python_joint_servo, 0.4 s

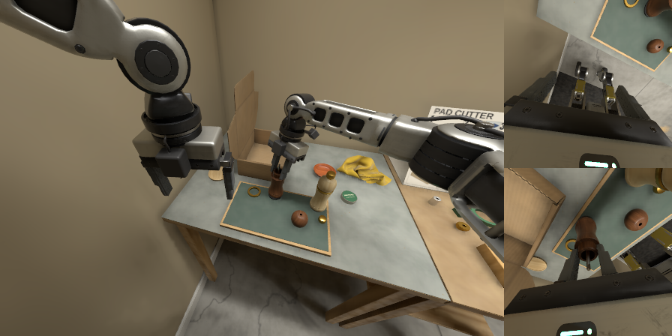R joints 84 16 -88 63 -83 86 -84, 521 -52 132, -14 16 -98, -76 -65 0, 33. L joints 157 20 -143 126 142 -53 56, 319 121 267, 0 0 -100, 0 -100 0, 110. Torso joints 449. Base. Camera 123 6 508, 74 5 -67, 7 -100 0
right.servo_j([1.464, 0.275, -1.544, 1.101, -1.449, 1.498, -1.459])
right.gripper.move(0.033)
left.servo_j([2.738, 0.348, -2.491, 2.195, 2.483, -0.922, 0.980])
left.gripper.move(0.110)
torso.move(0.449)
base.move(0.000, 0.000, 0.000)

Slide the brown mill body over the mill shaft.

right.servo_j([1.447, 0.272, -1.551, 1.094, -1.458, 1.481, -1.465])
right.gripper.move(0.000)
left.servo_j([2.738, 0.348, -2.491, 2.194, 2.483, -0.922, 0.980])
